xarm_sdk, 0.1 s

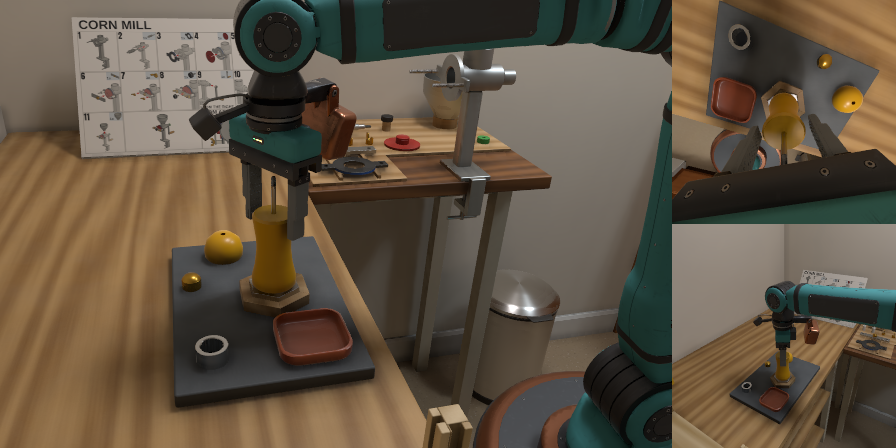R 677 27 134, 0 0 -100, 65 -76 1, 66. Camera 697 670 454, -13 -88 -45, -99 13 4
arm.set_servo_cartesian([677.5, 27.5, 134.3, 179.7, 0.0, 40.4])
arm.set_gripper_position(509)

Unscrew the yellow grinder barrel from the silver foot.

arm.set_servo_cartesian([677.6, 28.1, 135.1, 179.8, 0.0, 40.7])
arm.set_gripper_position(316)
